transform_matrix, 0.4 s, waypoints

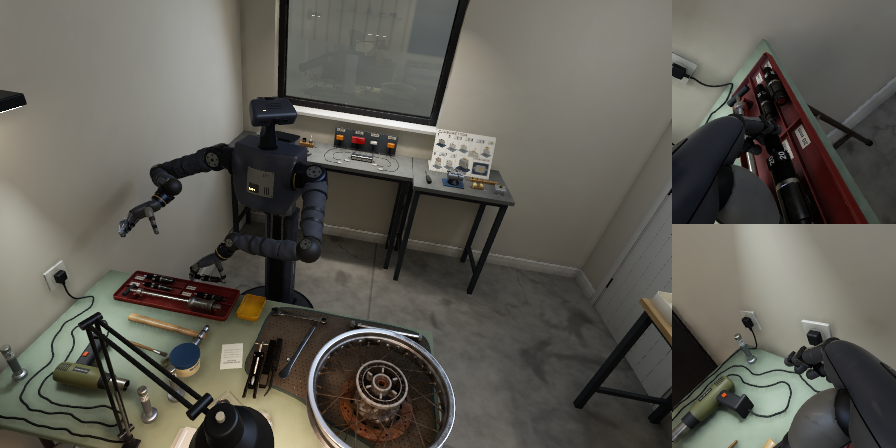R 499 -301 304, 71 41 -57, 50 -86 0, 96, tips 15 -12 123, 21 106 124, 4 106 125, -13 107 122, -28 104 102. L 406 -85 80, 21 3 -98, -15 99 0, 96, tips 15 14 121, 24 -114 121, 3 -113 121, -12 -107 121, -28 -105 102. Base. Camera 1394 668 1157, -82 -20 -54, -31 95 11
right matrix: 0.496 0.503 0.708 0.499 0.288 -0.865 0.412 -0.301 0.819 -0.001 -0.573 0.304; gripper: 0.096; thumb: 0.015 -0.012 0.123; index: 0.021 0.106 0.124; middle: 0.004 0.106 0.125; ring: -0.013 0.107 0.122; little: -0.028 0.104 0.102
left matrix: -0.966 -0.155 0.207 0.406 -0.151 0.988 0.033 -0.085 -0.210 0.000 -0.978 0.080; gripper: 0.096; thumb: 0.015 0.014 0.121; index: 0.024 -0.114 0.121; middle: 0.003 -0.113 0.121; ring: -0.012 -0.107 0.121; little: -0.028 -0.105 0.102
base: 0.000 0.000 0.000

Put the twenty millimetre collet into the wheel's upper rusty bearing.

left matrix: -0.966 -0.154 0.207 0.406 -0.151 0.988 0.033 -0.085 -0.209 0.001 -0.978 0.083; thumb: 0.014 0.016 0.120; index: 0.021 -0.107 0.122; middle: 0.005 -0.112 0.122
base: 0.000 0.000 0.001
